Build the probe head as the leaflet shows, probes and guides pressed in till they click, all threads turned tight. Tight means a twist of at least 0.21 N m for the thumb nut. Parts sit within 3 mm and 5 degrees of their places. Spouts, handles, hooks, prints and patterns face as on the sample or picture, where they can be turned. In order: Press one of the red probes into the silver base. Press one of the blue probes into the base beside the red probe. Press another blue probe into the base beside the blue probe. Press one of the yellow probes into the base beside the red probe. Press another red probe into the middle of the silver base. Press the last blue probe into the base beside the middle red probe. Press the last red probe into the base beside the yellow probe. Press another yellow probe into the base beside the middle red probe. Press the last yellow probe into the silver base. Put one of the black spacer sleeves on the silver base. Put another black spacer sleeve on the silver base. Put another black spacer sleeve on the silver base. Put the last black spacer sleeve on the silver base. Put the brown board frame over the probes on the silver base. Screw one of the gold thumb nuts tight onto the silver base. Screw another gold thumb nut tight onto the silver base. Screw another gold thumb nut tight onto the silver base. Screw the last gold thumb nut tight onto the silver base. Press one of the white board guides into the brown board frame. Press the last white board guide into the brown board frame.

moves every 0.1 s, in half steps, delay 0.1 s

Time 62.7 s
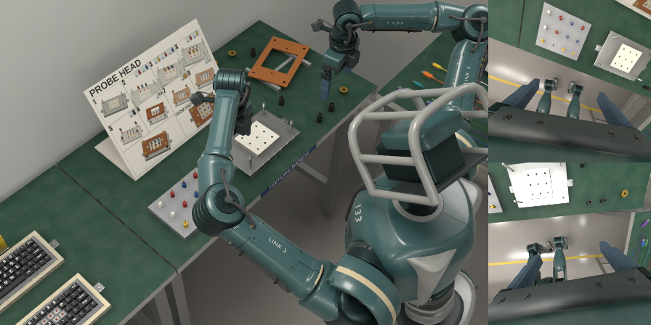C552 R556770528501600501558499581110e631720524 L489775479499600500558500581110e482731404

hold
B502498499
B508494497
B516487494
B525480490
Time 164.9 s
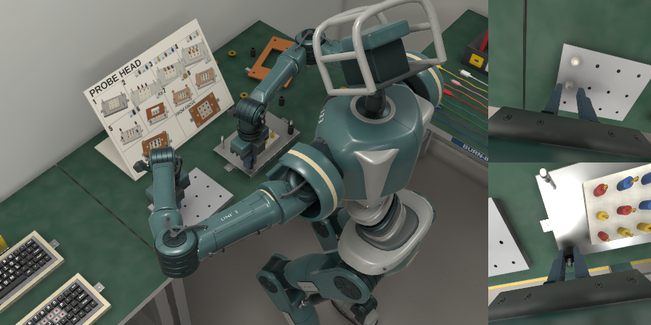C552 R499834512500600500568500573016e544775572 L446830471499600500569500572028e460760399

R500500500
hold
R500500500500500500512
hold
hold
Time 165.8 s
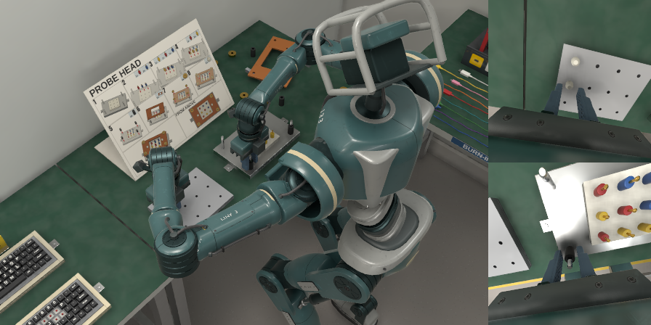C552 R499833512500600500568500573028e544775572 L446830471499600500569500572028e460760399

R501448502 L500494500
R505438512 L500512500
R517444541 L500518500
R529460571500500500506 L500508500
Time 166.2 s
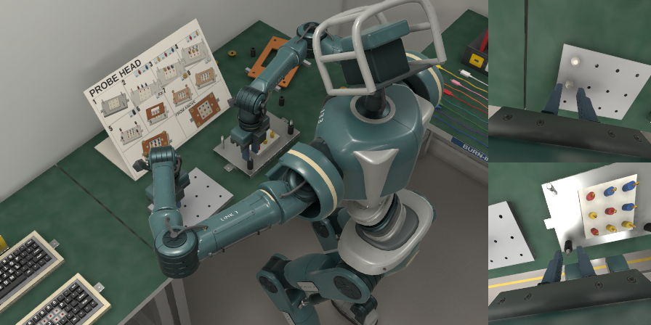C552 R501821515500600500568500573028e546769576 L446830471500600500569500572028e460760399

R537478593
R540490598
R539498599
R539500599
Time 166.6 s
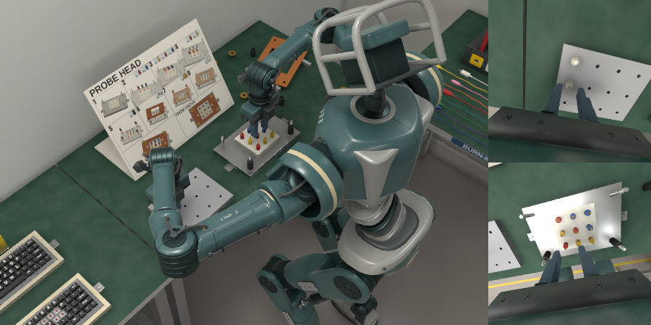C552 R507818532500600499568501573034e557767586 L446830471499600500569500572028e460760399

R540500602
R541500600
R539500599
R538502597
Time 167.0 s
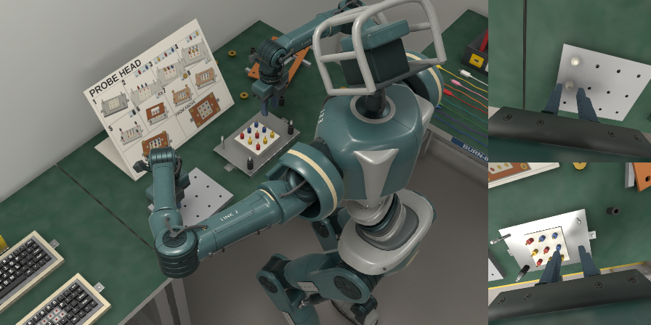C552 R516818553500600499568501573034e575768596 L446830471499600500569500572028e460760399

R540508598
R538518597
R532536581
R524552559
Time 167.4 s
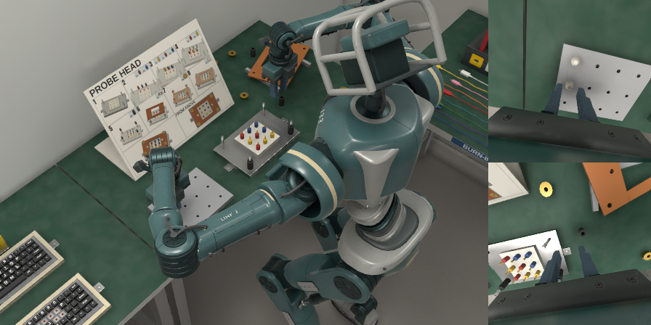C552 R523821573500600499568500573034e591768601 L446830471499600500569500572028e460760399

R513552533
R504540516
R501522504
R500508500
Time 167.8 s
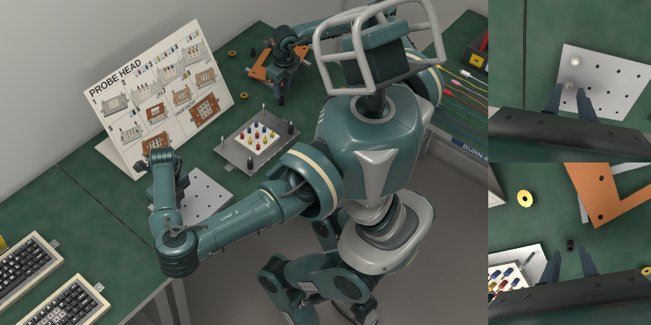C552 R526830580500600499568500573034e598772601 L446830471499600500569500572028e460760399

hold
hold
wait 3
R500516500
R502530499
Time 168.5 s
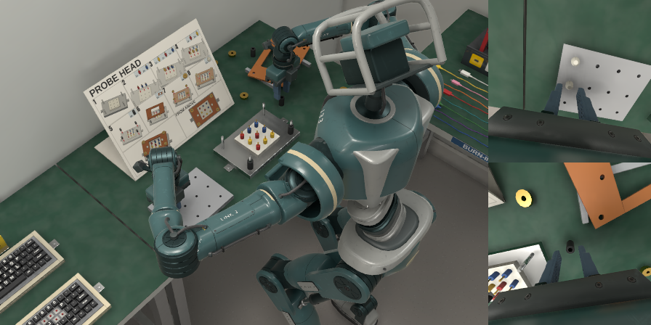C552 R526831579500600500568500573034e598773601 L446830471499600500569500572028e460760399

R502538499
R502534501
R500522500
R500508500
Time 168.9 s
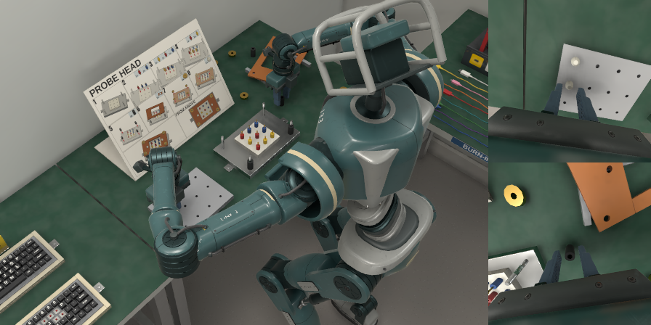C552 R526838579500600500568500573034e598776601 L446830471499600500569500572028e460760399

hold
R500498500500502500466
hold
R500500500
hold
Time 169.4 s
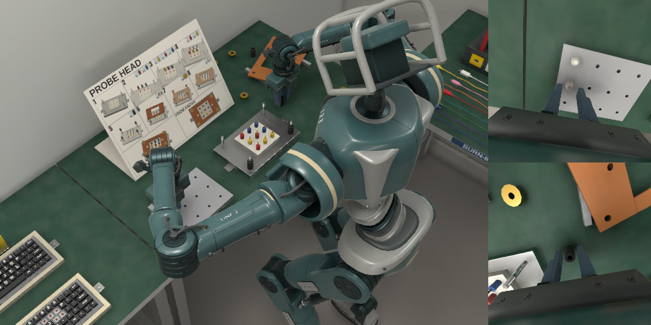C552 R526838579500600500569500573024e598776601 L446830471499600500569500572028e460760399

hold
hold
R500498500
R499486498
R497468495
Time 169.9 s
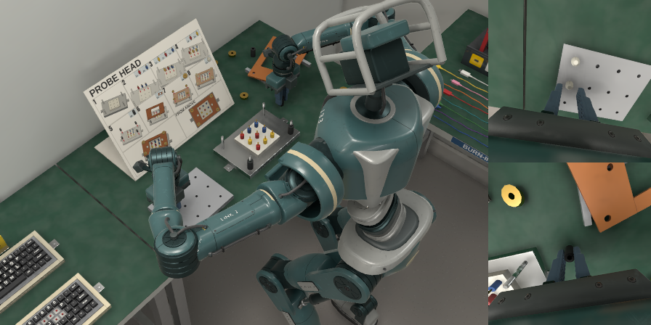C552 R526838579500600500569500572017e598776601 L446830471499600500569500572028e460760399

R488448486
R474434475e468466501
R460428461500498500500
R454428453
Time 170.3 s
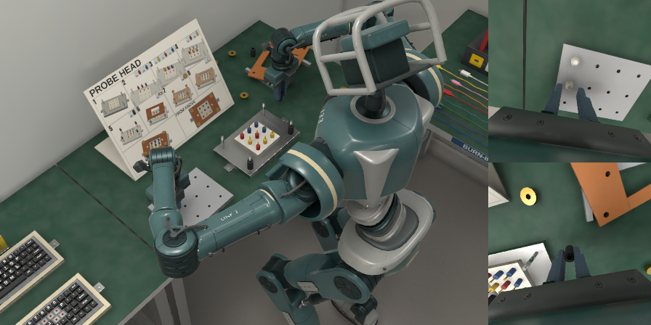C552 R524829577500600500569500572017e594772601 L446830471499600500569500572028e460761399

R452434450
R457446456
R467464465
R476482476
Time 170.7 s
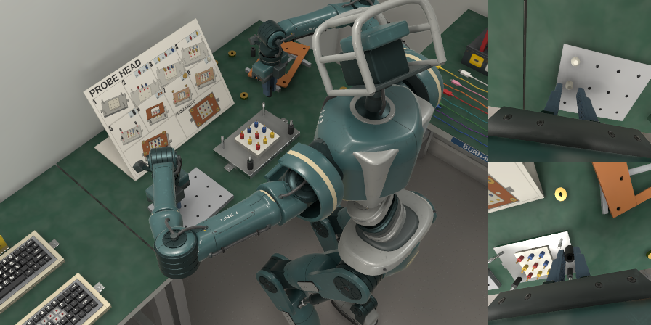C552 R514815567500600500568500573017e582766599 L446830471499600500569500572028e460761399

R489498488
R495506496
R500508500
hold
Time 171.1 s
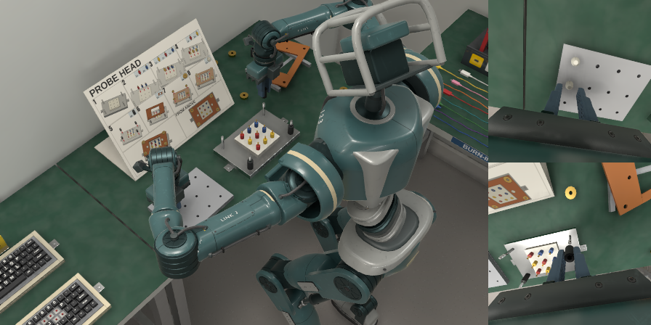C552 R511813564500600500569500573017e578765597 L446830471499600500569500572028e460761399

hold
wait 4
R500514500
R500528500
R500534500
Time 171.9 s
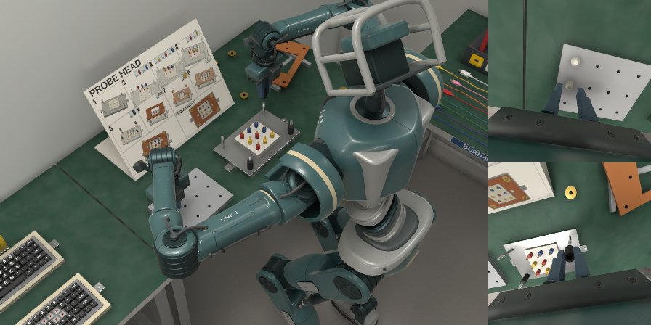C552 R511815564500600500569500573017e578766598 L446830471499600500569500572028e460761399

R500528500
R500522500
R499520502
R499530502
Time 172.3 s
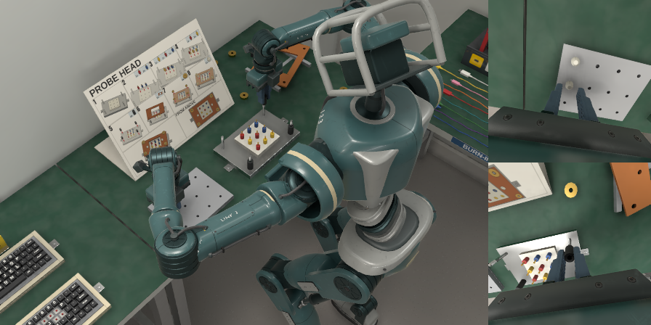C552 R511821564500600500568500573017e578769598 L446830471499600500569500572028e460761399

R500542500
R500548500
R500546500
R498536499
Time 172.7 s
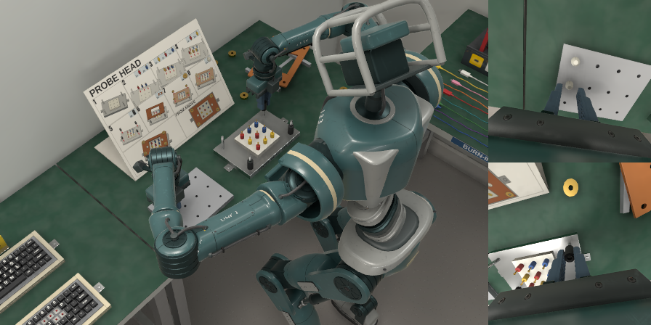C552 R511829564500600500568500573017e578772597 L446830471499600500569500572028e460761399

R500524500
R500512500
hold
hold
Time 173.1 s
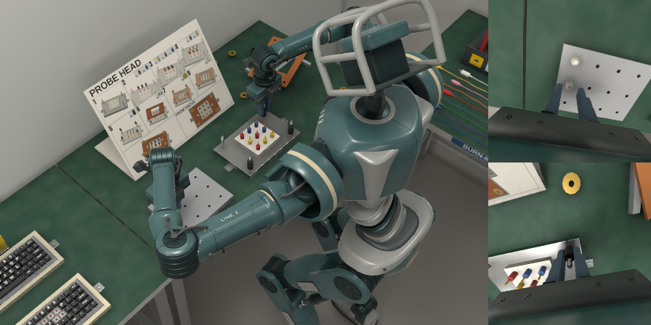C552 R511834564500600500568500573017e578775597 L446830471499600500569500572028e460761399

R500502500500500500511
hold
hold
R500500500
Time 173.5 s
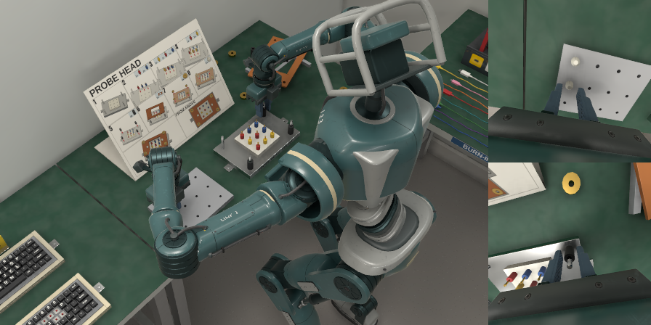C552 R511834564500600500568500573028e578775597 L446830471499600500569500572028e460761399

R500490500 L500494500
R500474500 L500484500
R499454502
R500440506 L500506500
R498440529503500503500 L500516500
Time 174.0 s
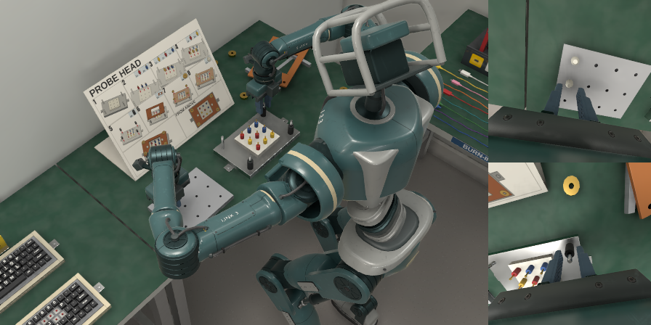C552 R511829564500600500568500573028e578773597 L446828471499600500569500572028e461761398

R493452565505500506500
R493470594505500506506 L500502500
R491484606505500506500
R490494610507500506500
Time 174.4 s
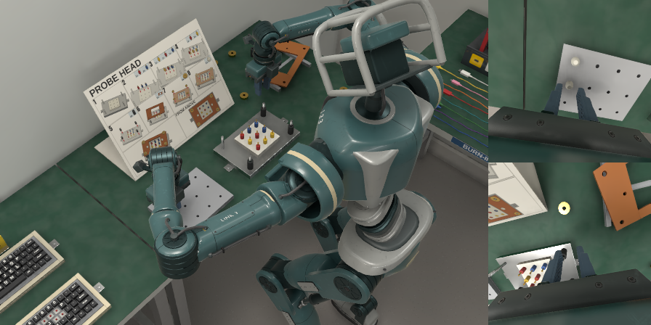C552 R510819576497600502568500573028e582768599 L446830471499600500569500572028e460761399

R490498610507500506500
R490500610507500506500
R489500612506500508500
R490500608506500508500
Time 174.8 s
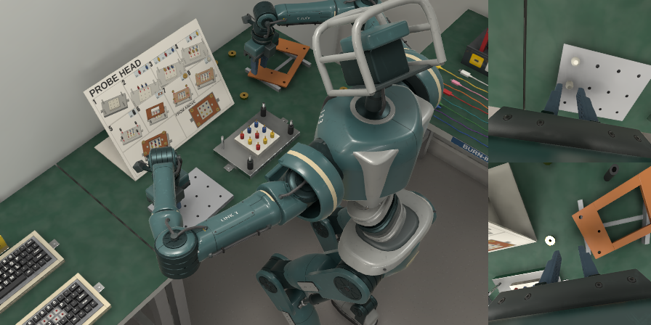C552 R508818599493600506568500573034e586767600 L446830471499600500569500572028e460761398

R490500608508500507500
R488504609508500507500
R488510609507500506500
R491526598505502506500
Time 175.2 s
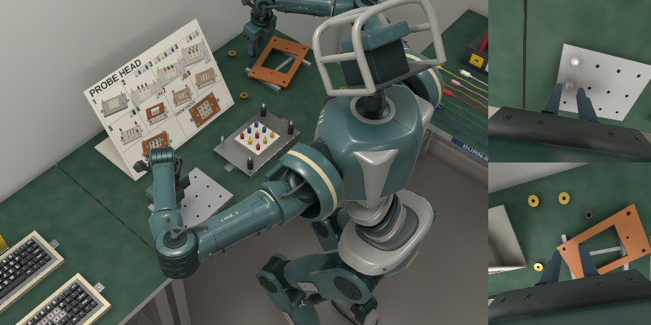C552 R506819621488599511568500573034e585767600 L446830471499600500569500572028e460761398

R491546577505500506500
R493556552505500504500
R496552528
R496532507
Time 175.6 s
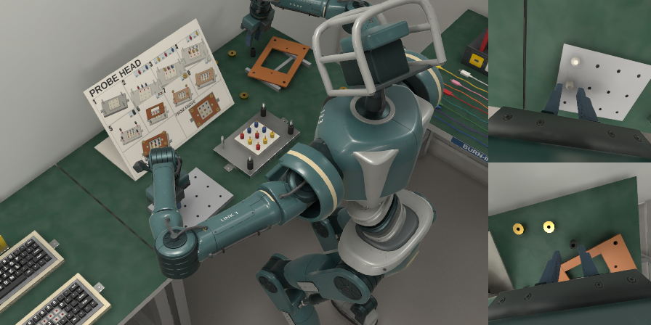C552 R505827638486598513568500573034e580771598 L446830471499600500569500572028e460761398

R498516501
hold
hold
R501500498
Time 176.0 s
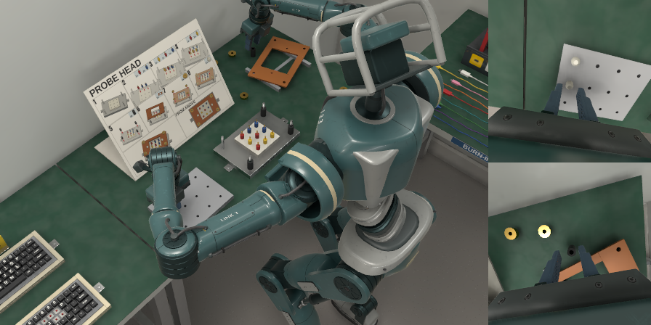C552 R504831639485598514568500573034e579773597 L446830471499600500569500572028e460761398

hold
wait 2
R502514501
R506530500
R506538502
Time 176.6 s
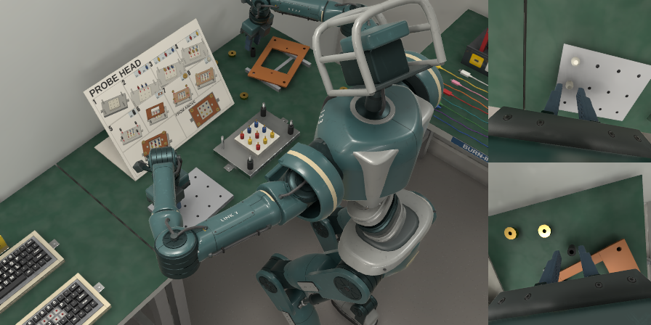C552 R504832639485598514568500573034e579773598 L446830471499600500569500572028e460761399

R502534501
R498522499
hold
hold
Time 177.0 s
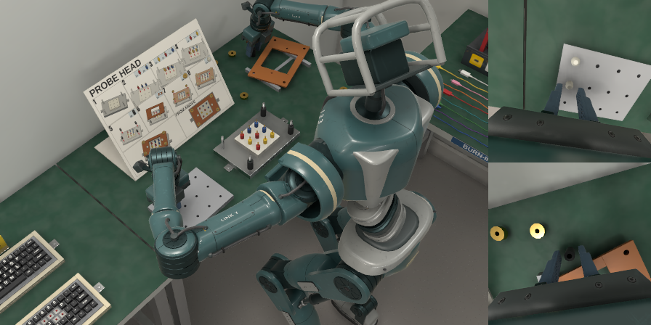C552 R505839639485598514568500573034e579776597 L446830471499600500569500572028e460761398

R500498500499500502466
hold
hold
hold
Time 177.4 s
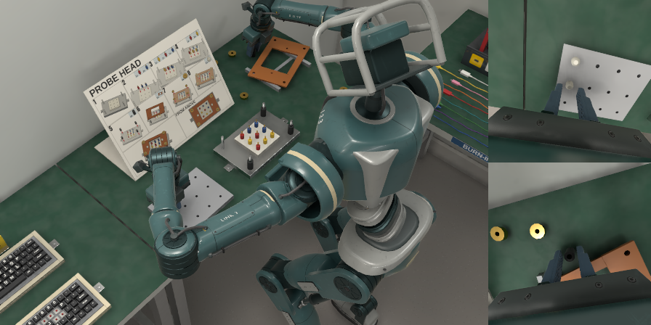C552 R505838639485598514568500573023e580776597 L446830471499600500569500572028e460761399

hold
hold
R501498498
R500484494
R496466484500496500500
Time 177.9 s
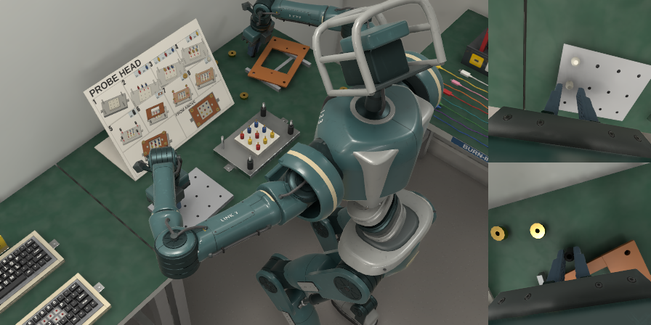C552 R505837639485598514568500573017e580776598 L446830471499600500569500572028e460761398

R489454453500492500500
R480456421501490498500
R476464401501490498500
R475472390500490500500
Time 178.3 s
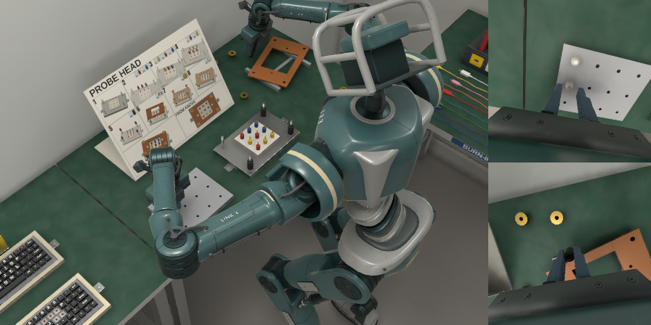C552 R502829628484598514564500577017e583773599 L446830471499600500569500572028e460761399

R473478388498490499500e496484499
R474478384498490499500
R472480385498490499500
R472480385500490500500
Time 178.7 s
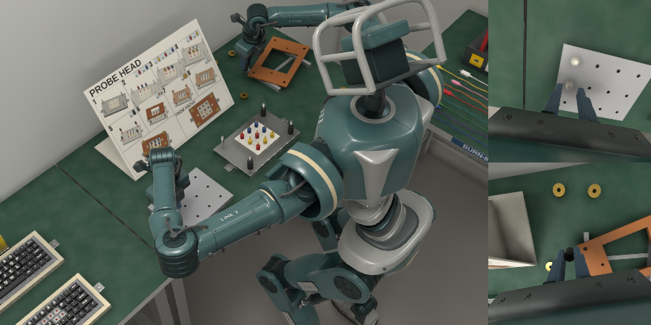C552 R497825604483598512559500581017e582770599 L446830471499600500569500572028e460760399

R473478388500490500500
R473480388500490500500
R474480386498490499500
R473480388498490499500
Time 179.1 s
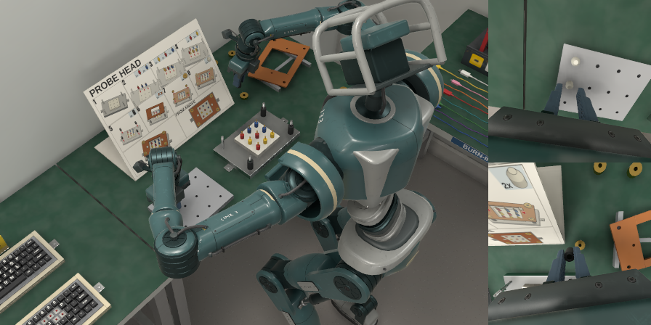C552 R491820580482598511553500585017e574768596 L446830471499600500569500572028e460760399

R473478388500490500500
R473480388500490500500
R471480387500490500500
R473480388500490500500
